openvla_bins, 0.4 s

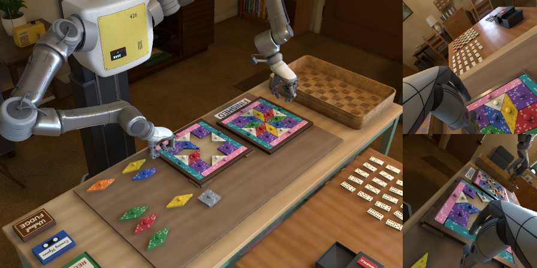R -143 72 1632, 2 79 61, 78 -39 48, 11, tips 17 32 122, 18 70 123, 7 47 80, -11 44 71. L 318 -138 1765, 0 80 60, -76 -39 52, 11, tips 17 -32 122, 18 -70 124, 7 -47 80, -11 -44 71. Base. Camera 1092, 0 -80 -60

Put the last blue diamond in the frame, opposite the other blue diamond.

90 157 98 126 114 119 26 128 128 128 128 128 128 128 128 128 128 128 128 128 128 128 128 128 128 27 128 128 128 128 128 128 128 128 128 128 128 128 128 128 128
